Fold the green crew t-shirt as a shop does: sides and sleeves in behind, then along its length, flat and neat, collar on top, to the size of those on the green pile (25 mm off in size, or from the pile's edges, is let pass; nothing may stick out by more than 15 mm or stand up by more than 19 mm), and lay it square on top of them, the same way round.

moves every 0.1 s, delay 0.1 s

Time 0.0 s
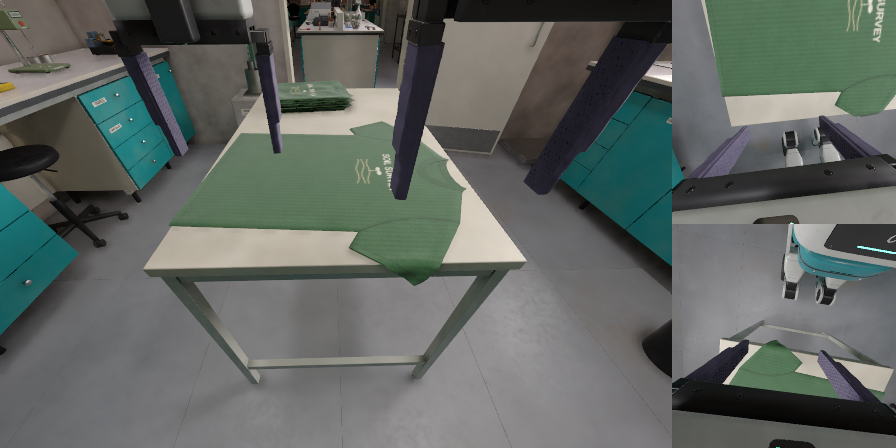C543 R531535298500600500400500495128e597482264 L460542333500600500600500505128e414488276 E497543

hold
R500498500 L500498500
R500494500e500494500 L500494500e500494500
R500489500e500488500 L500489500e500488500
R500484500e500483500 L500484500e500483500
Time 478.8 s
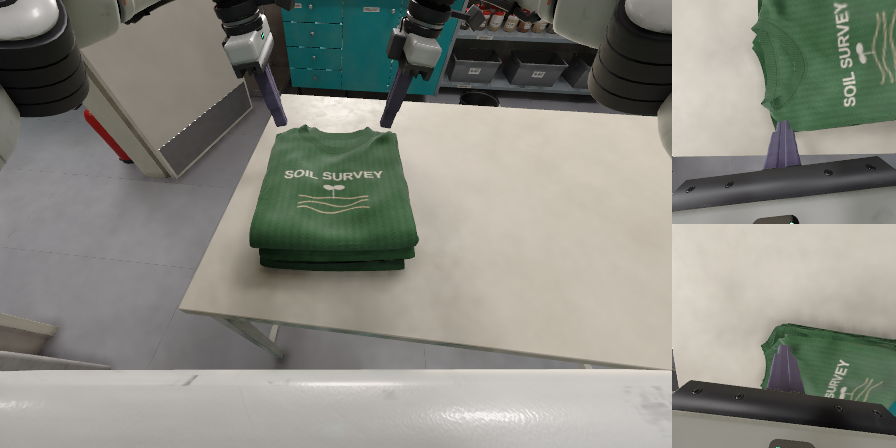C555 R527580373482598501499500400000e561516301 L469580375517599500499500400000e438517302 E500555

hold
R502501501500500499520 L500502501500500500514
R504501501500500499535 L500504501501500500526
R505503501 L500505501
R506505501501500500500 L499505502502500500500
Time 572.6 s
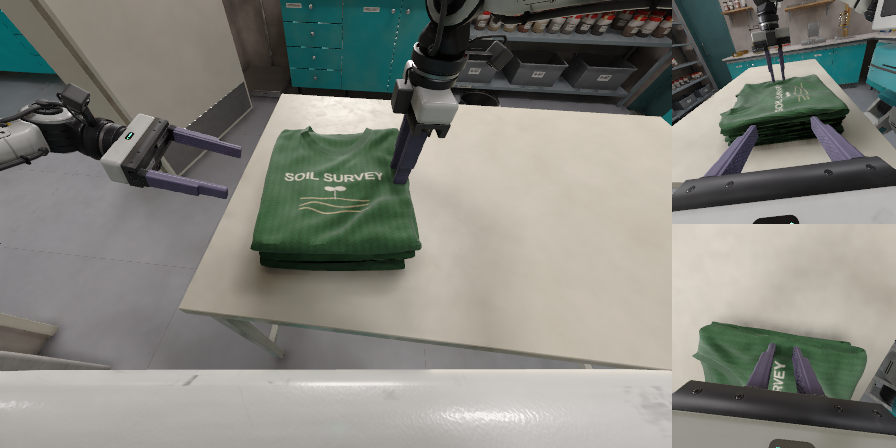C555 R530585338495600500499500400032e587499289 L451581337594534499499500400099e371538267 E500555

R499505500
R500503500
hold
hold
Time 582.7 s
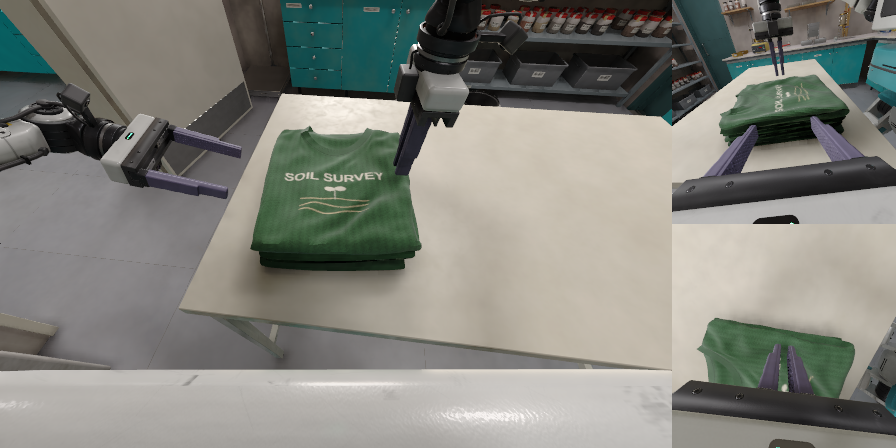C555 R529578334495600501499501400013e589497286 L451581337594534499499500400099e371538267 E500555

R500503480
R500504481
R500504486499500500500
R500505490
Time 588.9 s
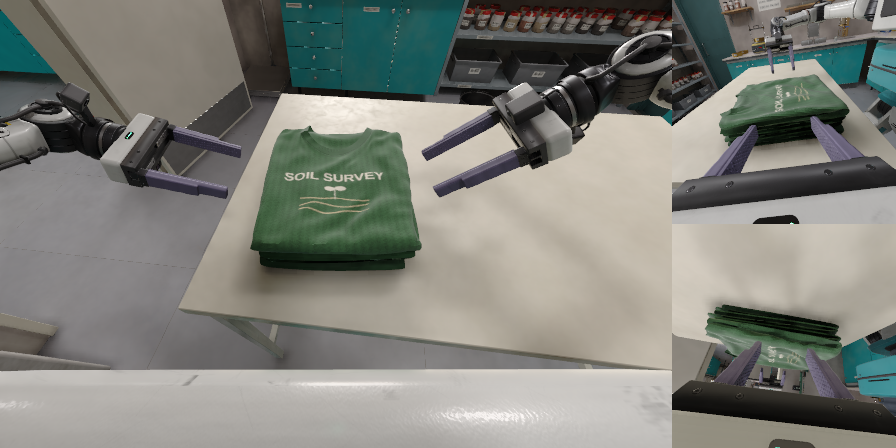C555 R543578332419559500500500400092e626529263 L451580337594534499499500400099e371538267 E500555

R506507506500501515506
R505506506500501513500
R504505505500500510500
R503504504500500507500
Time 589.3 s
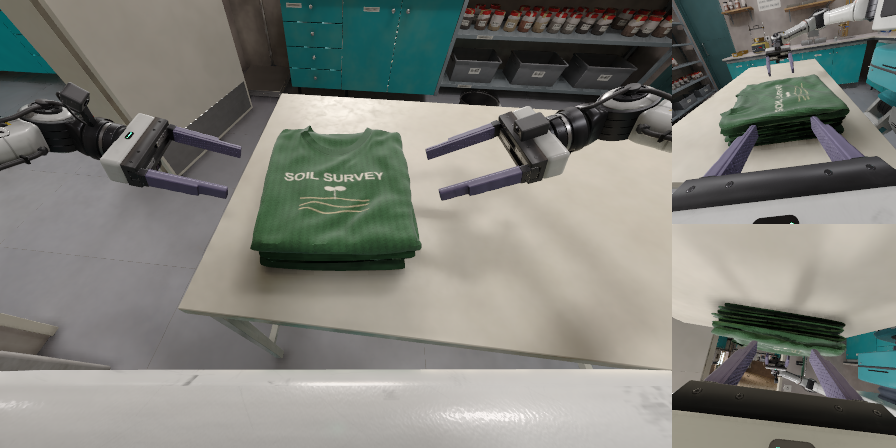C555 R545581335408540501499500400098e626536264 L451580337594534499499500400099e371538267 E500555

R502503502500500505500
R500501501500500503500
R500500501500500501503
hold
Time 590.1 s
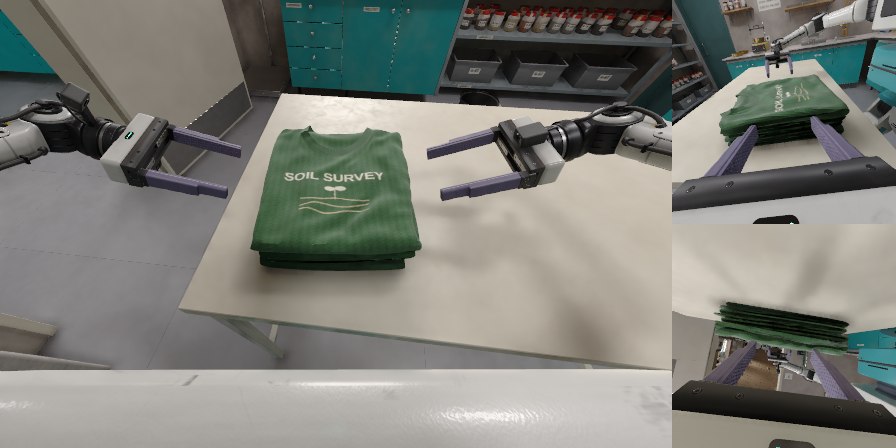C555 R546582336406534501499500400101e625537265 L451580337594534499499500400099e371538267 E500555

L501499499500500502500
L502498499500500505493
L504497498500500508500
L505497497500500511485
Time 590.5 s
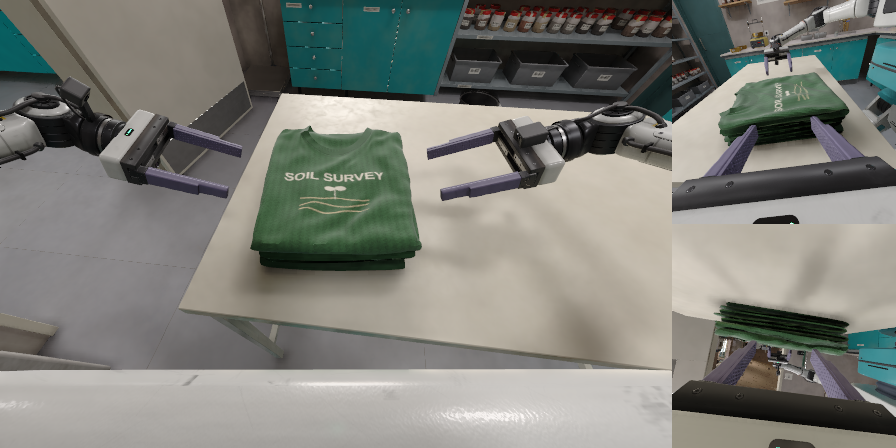C555 R546582336406534501499500400101e625537265 L452580336591541499499500400097e371536266 E500555

L506495496500500514500
L507495496499500516492
L508496496500500517500
L509496495500500517491
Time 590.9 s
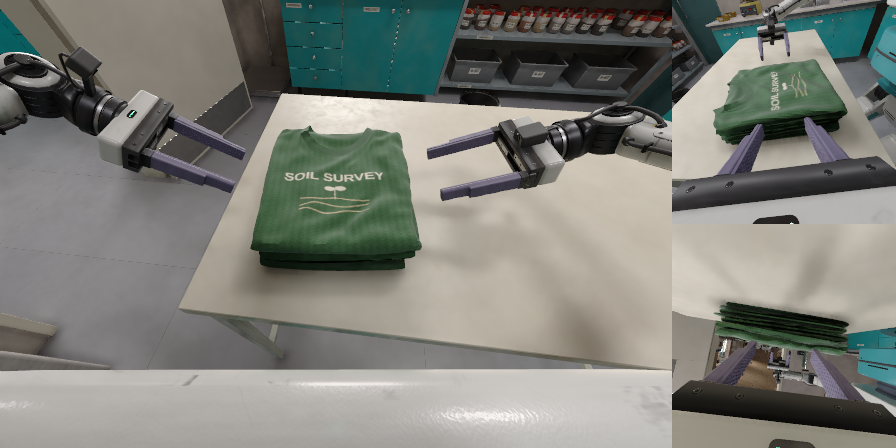C555 R546582336406534501499500400101e625537265 L455578334579561499499500400076e371528267 E500555

L509496495500500516500
L508497495500500516492
L508499495500501516500
L508500495500501516490
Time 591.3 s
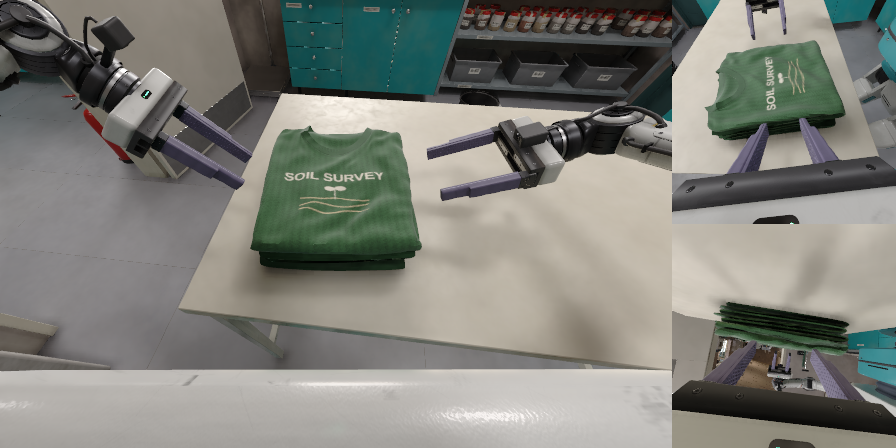C555 R546582336406534501499500400101e625537265 L459576332562578499499500400059e375520270 E500555

L508500495500500516500
L509500495500500516490e519475514
L510501494500500517500
L510501494500500517491
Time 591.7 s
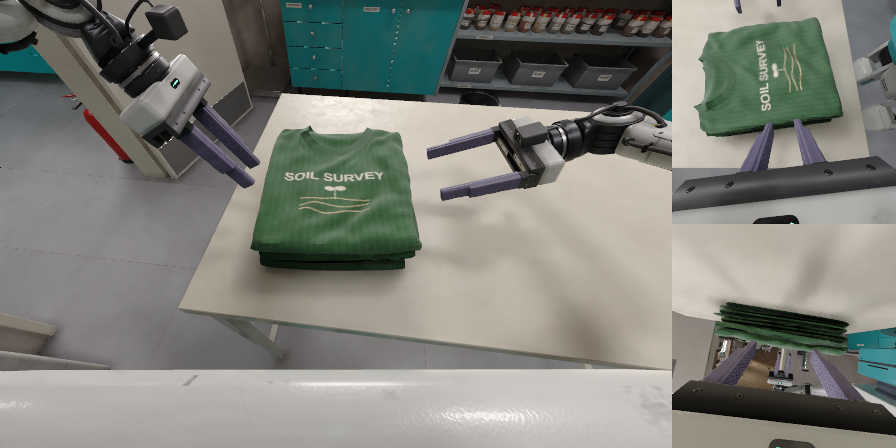C555 R546582336406534501499500400101e625537265 L463576330540592500499500400039e383510276 E500555

L508502495500500516500
L508502495500500515494
L508502495500500513500
L506503496500500511500
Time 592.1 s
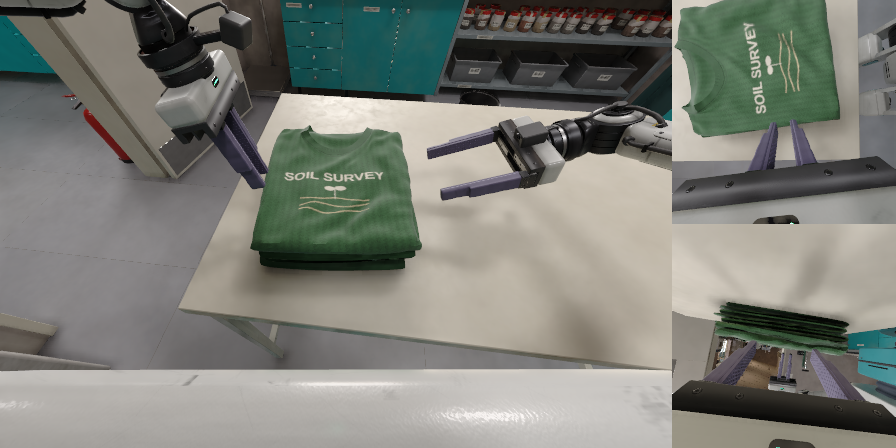C555 R546582336406534501499500400101e625537265 L467577327518598500499500400024e395501283 E500555

L504504497500500508500
L503506498500500506497
L502509498500500504500
L501513499500500503500
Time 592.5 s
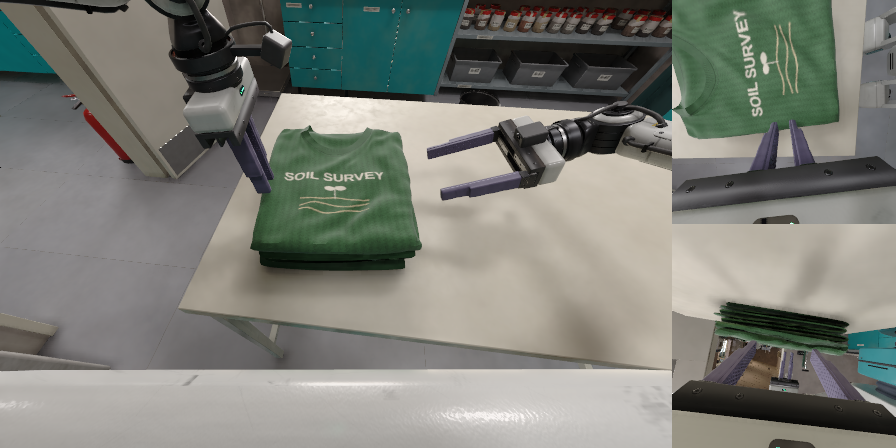C555 R546582336406534501499500400101e625537265 L468580326508600500499500400021e401499286 E500555

L501514499500500502500
L501513499500500501500
L500509500500500501500
L500506500
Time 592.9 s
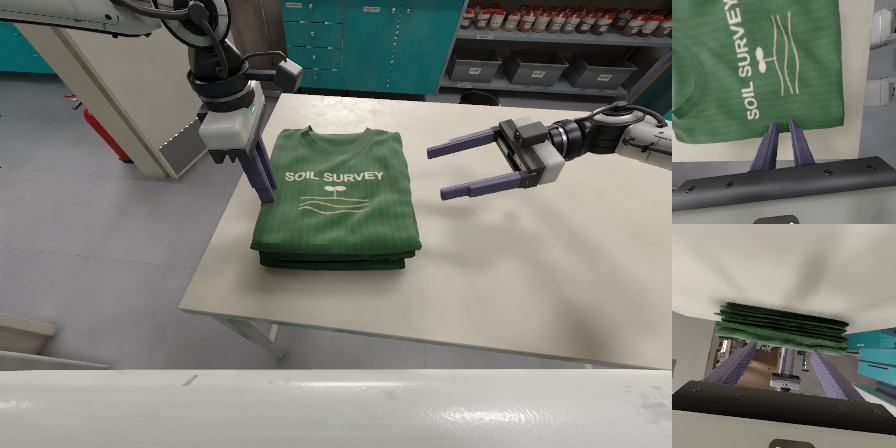C555 R546582336406534501499500400101e625537265 L468585326505600500499500400021e403500287 E500555

L500504500
hold
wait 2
L500501500
L500503500
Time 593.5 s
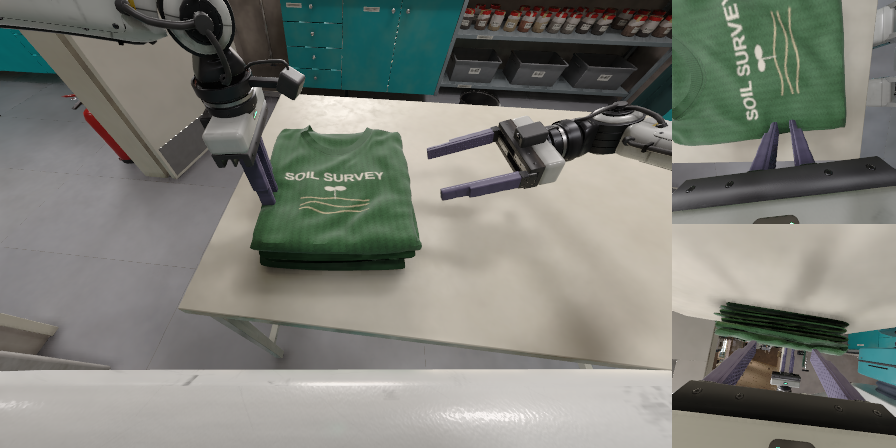C555 R546582336406534501499500400101e625537265 L468586326505600500499500400021e403500288 E500555

L500504500499500500500
L500504500
L500504500
L500504500
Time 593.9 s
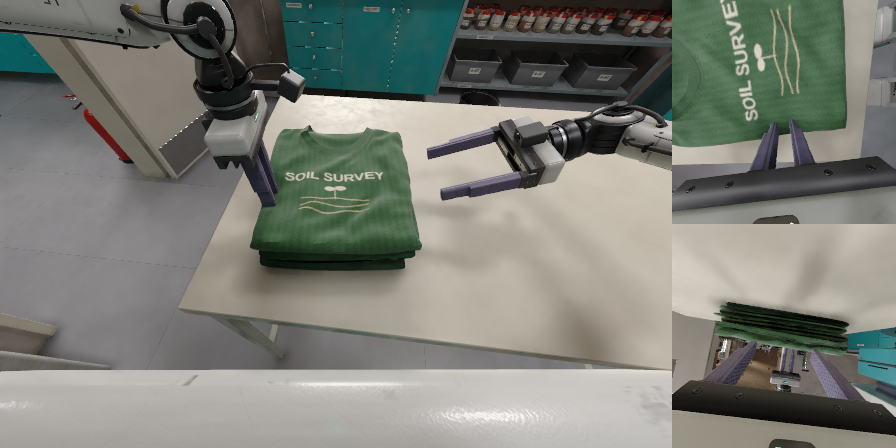C555 R546582336406534501499500400101e625537265 L468588326505600499499499400021e403501288 E500555

L500503500
L500503500
L500504500
L500504499
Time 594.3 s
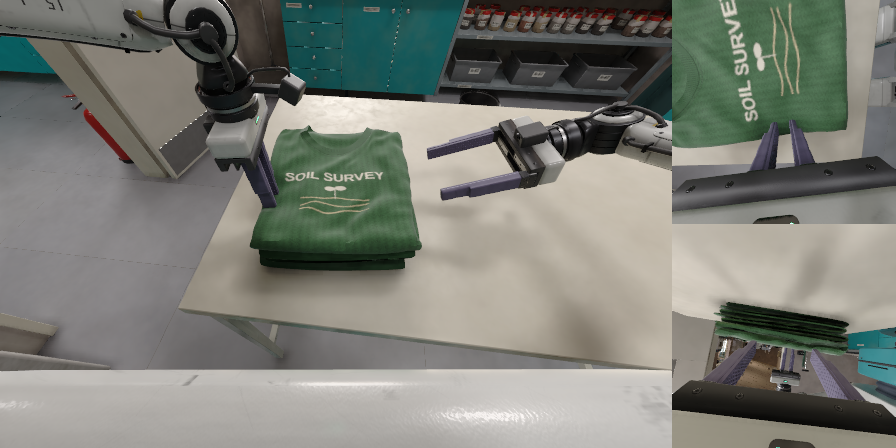C555 R546582336406534501499500400101e625537265 L468589326505600500499500400021e403502288 E500555

L500505499
L500506500
L500500500
hold
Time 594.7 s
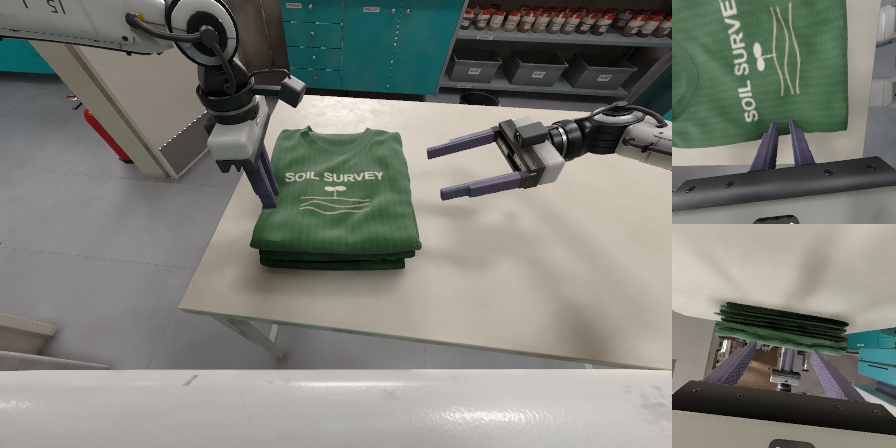C555 R546582336406534501499500400101e625537265 L468589326505600500499500400021e403502289 E500555

hold
hold
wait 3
L500498499
L500494499501501500500
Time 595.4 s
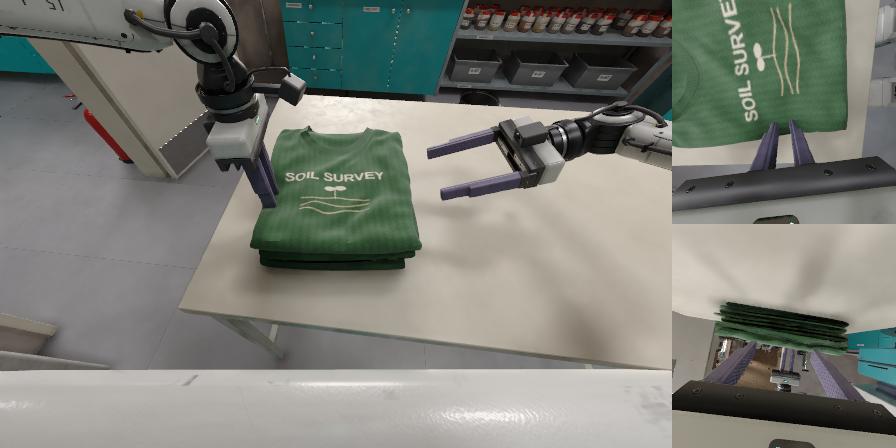C555 R546582336406534501499500400101e625537265 L468588326505600499499499400021e403501288 E500555

L500490500
L500487500500500500500
L500486500
L500487500
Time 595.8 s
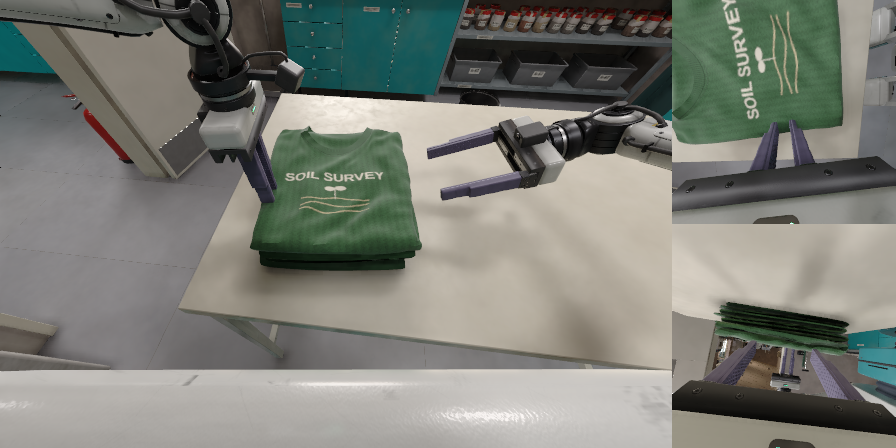C555 R546582336406534501499500400101e625537265 L468583326505600500499500400021e403499287 E500555

L500489500
L500491500
L500495500
hold
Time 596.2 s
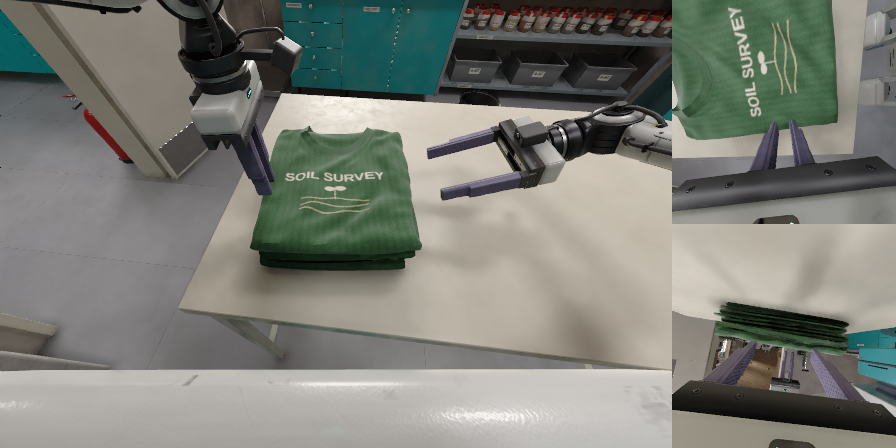C555 R546582336406534501499500400101e625537265 L468579326505600500499500400021e403498286 E500555

hold
R500497499500500499500 L499497501500500500503
R500494497500500497503 L499494501500500499511
R502491496500501494500 L498491500
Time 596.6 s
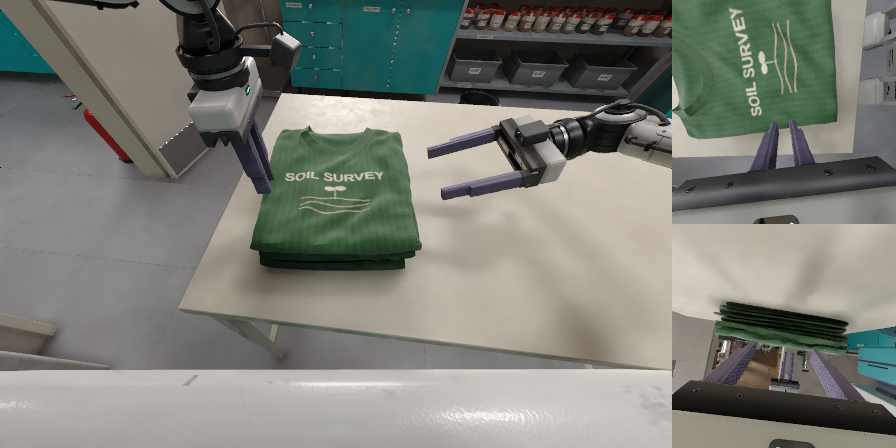C555 R546580335407536501499500400101e626536264 L468578326506600500498500400021e402498286 E500555

R503489495500500492507 L497490499500499498522
R504488494500500491500 L496488499500499497500
R504487493500500490506 L494487498500500497510
R504485491500500490500 L493486497500500497500
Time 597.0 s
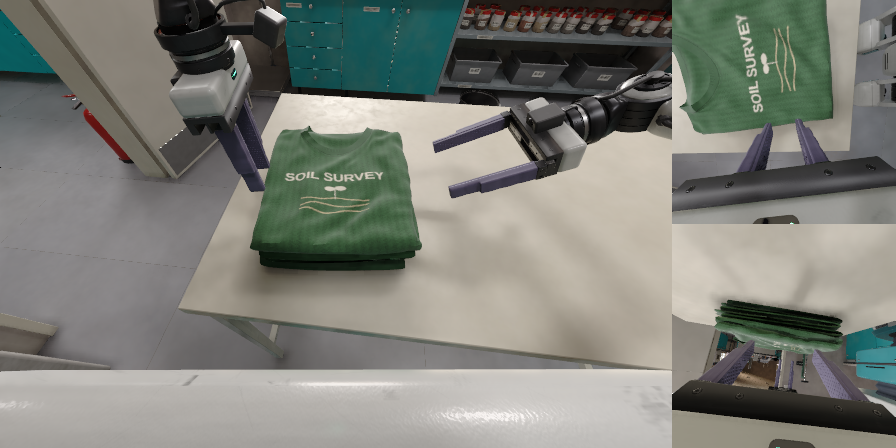C555 R548575332413548501499500400111e628531260 L466573325510600500499500400053e398497283 E500555

R504485491500500489504 L492486497500500497512
R504486491499500489500 L491487497500500496500
R505486490499499489503 L490487497500500496511
R505485490500499489500 L489487496500500496500
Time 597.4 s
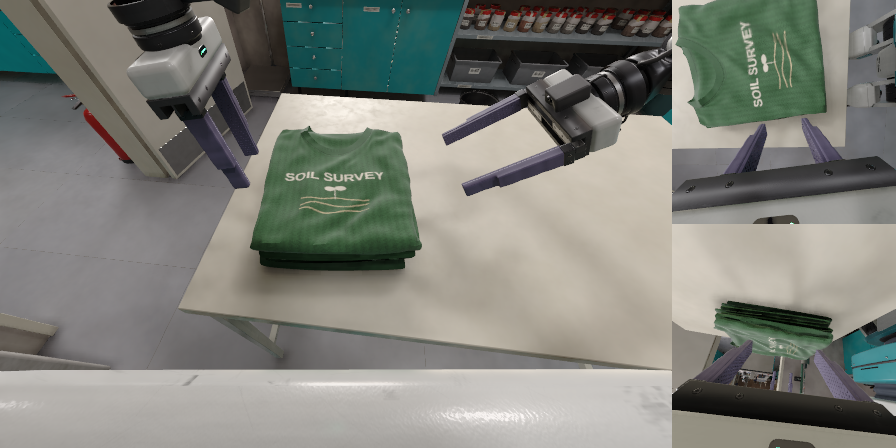C555 R550568328422563501499500400118e629526257 L462566324515599500499500400076e392498278 E500555

R505485489500500488500 L489486495500500496512
R505485489500500488500 L488486495500500495500
R504485488500499488505 L486487494500500495513
R504485487500499488500 L484488492499501495500
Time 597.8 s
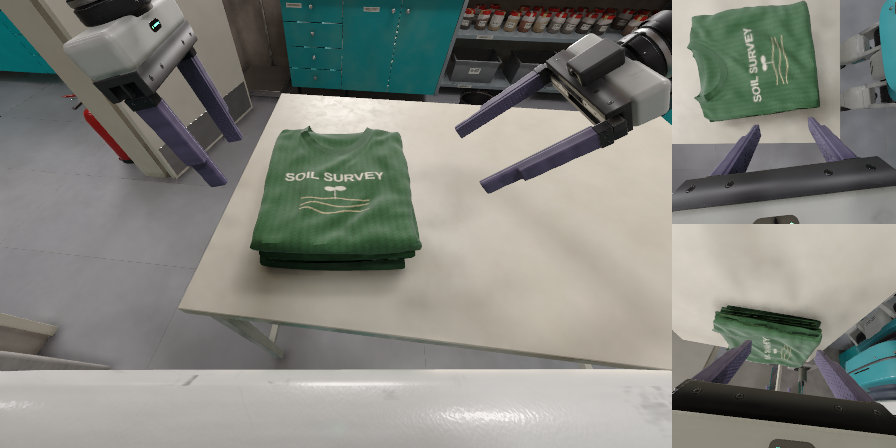C555 R552562324433574501498500400123e629522256 L457561322522598501499501400098e387499274 E500555

R505485487500500488500 L483487491499500495513
R505485487499500487500 L481487490500500494500
R505486486499500487504 L481487489500500494510
R504487487500499488500e495483500 L481488490500500495500
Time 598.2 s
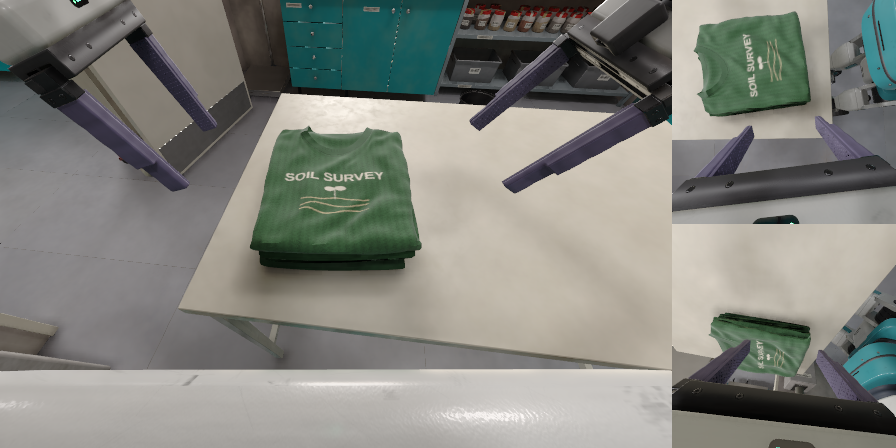C555 R554555317451587501498500400127e627515256 L448554317532595500499500400124e376504264 E500555

R505488488500499490500 L483490491500500495504
R504491491500500492500 L487493493499500496500
R502495494500500495500 L491495495499500498500
R501498497 L496498498500500499500
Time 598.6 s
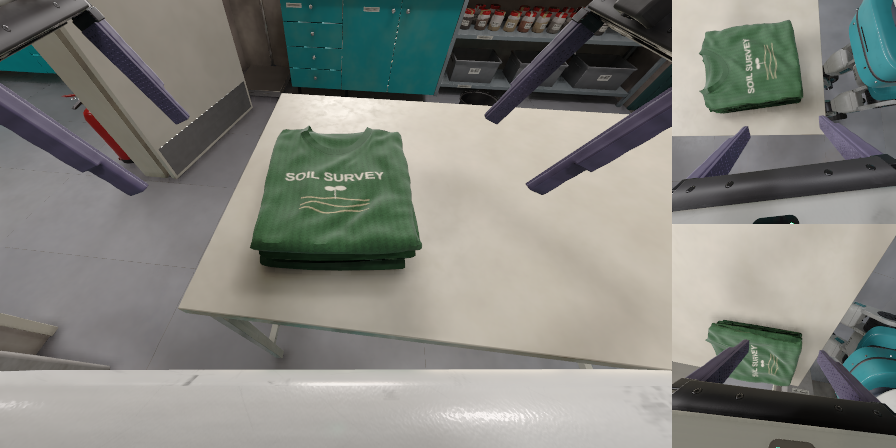C555 R556551313462592501498501400127e626510255 L442551314537593500499500400128e372508258 E500555

R500499499499500499500
L500500500
hold
hold
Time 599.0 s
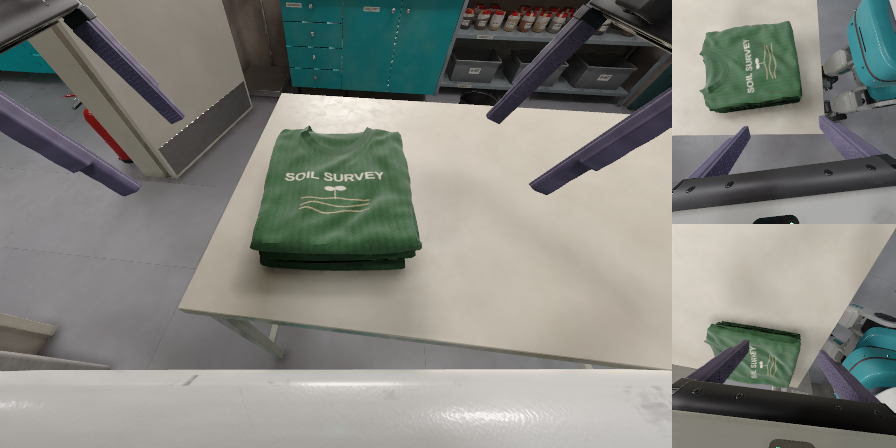C555 R556550313463593500498500400127e625509256 L442551314538593500499500400128e371508258 E500555

hold
hold
hold
hold
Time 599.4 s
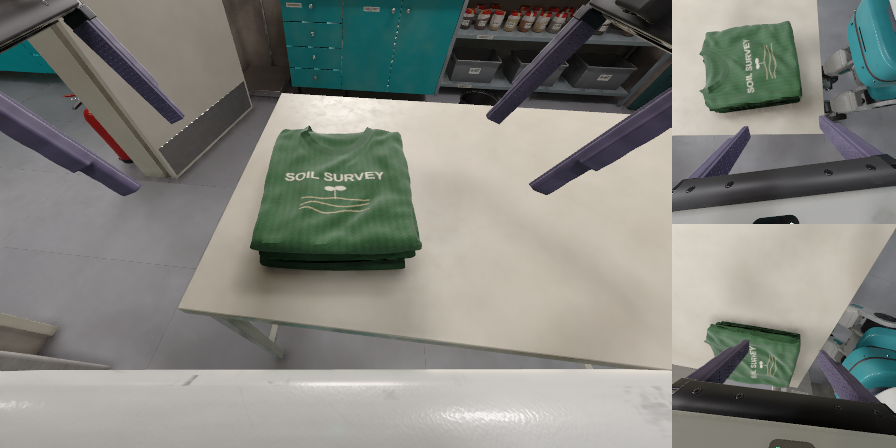C555 R556551313463593500498500400127e625509256 L442551314538593500499500400128e371508258 E500555

hold
hold
hold
hold
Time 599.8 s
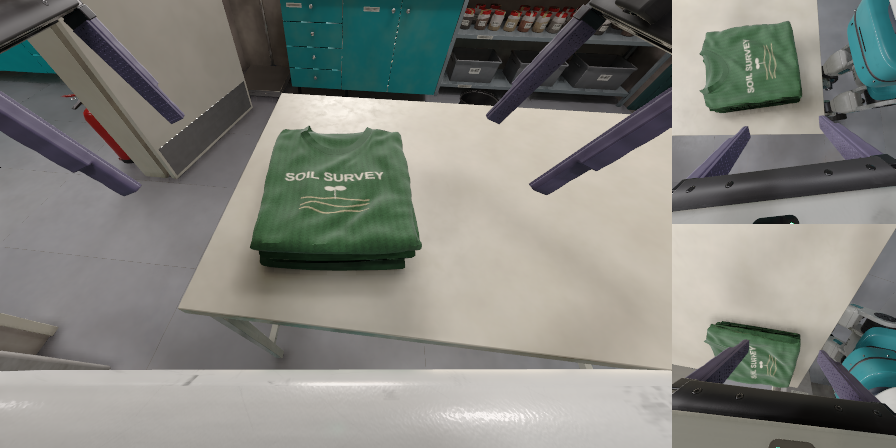C555 R556551313463593500498500400127e625509256 L442551314538593500499500400128e371508258 E500555

done
